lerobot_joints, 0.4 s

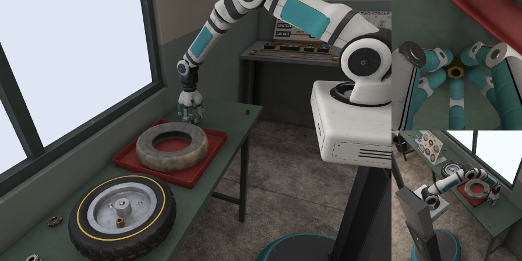R joints 26 59 79 0 42 2, 623 -268 24, 0 0 -100, 88 -47 0, 26, tips 0 -21 147, 20 -6 147, 13 17 147, -12 17 147, -20 -6 147. Torso joints 755. Base. Camera 289 758 611, 26 -82 -51, -96 -26 -6
{"j1.pos": 25.6, "j2.pos": 58.9, "j3.pos": 79.2, "j4.pos": 0.1, "j5.pos": 41.8, "j6.pos": 2.3, "grip.pos": 16, "thumb_x.pos": 0.0, "thumb_y.pos": -21.1, "thumb_z.pos": 146.8, "index_x.pos": 19.9, "index_y.pos": -6.4, "index_z.pos": 146.6, "middle_x.pos": 12.7, "middle_y.pos": 16.7, "middle_z.pos": 146.9, "ring_x.pos": -12.2, "ring_y.pos": 16.7, "ring_z.pos": 146.6, "little_x.pos": -20.0, "little_y.pos": -6.3, "little_z.pos": 146.7, "t1.pos": 755.2, "forward.pos": 0.0, "left.pos": 0.0, "turn_left.pos": 0.0}

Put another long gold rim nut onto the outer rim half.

{"j1.pos": 25.5, "j2.pos": 58.8, "j3.pos": 79.3, "j4.pos": 0.1, "j5.pos": 41.7, "j6.pos": 2.3, "grip.pos": 10, "thumb_x.pos": 0.0, "thumb_y.pos": -15.9, "thumb_z.pos": 146.8, "index_x.pos": 14.9, "index_y.pos": -5.4, "index_z.pos": 146.6, "middle_x.pos": 8.7, "middle_y.pos": 12.7, "middle_z.pos": 146.9, "ring_x.pos": -9.2, "ring_y.pos": 12.7, "ring_z.pos": 146.6, "little_x.pos": -15.0, "little_y.pos": -5.3, "little_z.pos": 146.7, "t1.pos": 755.2, "forward.pos": 0.0, "left.pos": 0.0, "turn_left.pos": 0.0}
